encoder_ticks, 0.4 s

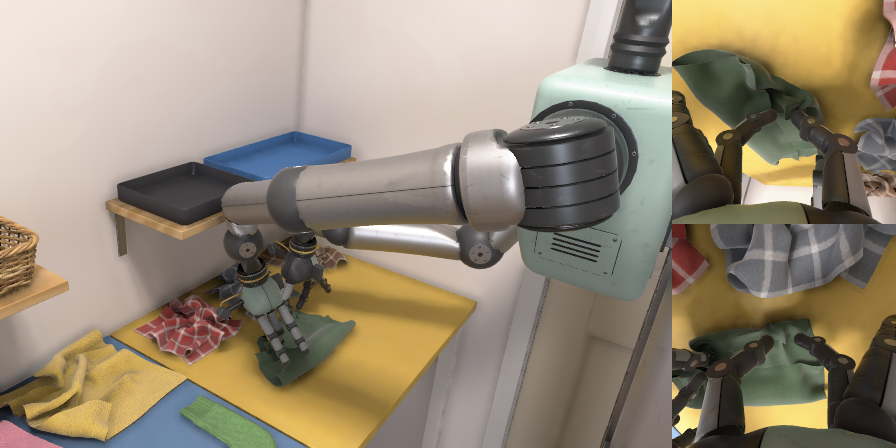R joints 27 -8 -20 66 13 -89 99, 614 -63 837, 8 0 -100, -1 -100 0, 23, tips 0 -21 145, 23 103 129, 0 19 147, -23 103 129. L joints 71 5 -101 40 -69 13 -77, 581 57 837, -18 -21 -96, 91 -40 -8, 15, tips 0 17 145, 23 -103 129, 0 -16 147, -23 -101 131. Torso joints 855. Base. Camera -24 854 1549, 47 -79 -41, -84 -54 8
2350,1955,1824,2804,2196,1030,3171,23,0,-21,145,23,103,129,0,19,147,-23,103,129,2856,2110,898,2505,1268,2198,1169,15,0,17,145,23,-103,129,0,-16,147,-23,-101,131,855,0,0,2048

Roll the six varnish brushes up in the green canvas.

2349,1953,1826,2790,2196,1045,3170,23,0,-22,145,23,103,129,0,20,147,-23,103,128,2848,2101,887,2484,1280,2207,1150,16,0,17,145,23,-103,129,0,-16,147,-23,-104,128,856,0,0,2048
